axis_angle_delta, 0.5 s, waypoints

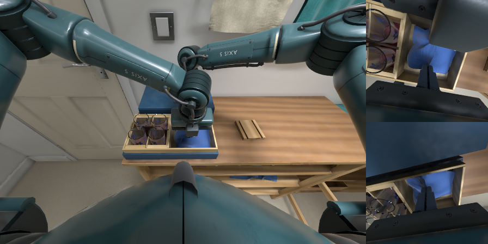R 441 -22 82, -21 0 -98, 1 -100 0, 2. L 364 -23 82, 21 0 -98, 2 -100 0, 2. Base. Head 0 48. Camera 108 0 426, 67 0 -74, 0 -100 0

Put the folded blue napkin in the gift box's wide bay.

right position: 0.0 -2.0 -2.1; gripper: 0.0
left position: 0.0 -2.0 -2.1; rotation: -0.89 -0.18 -0.42 0.1; gripper: 0.3
base: 0.0 0.0 0.0
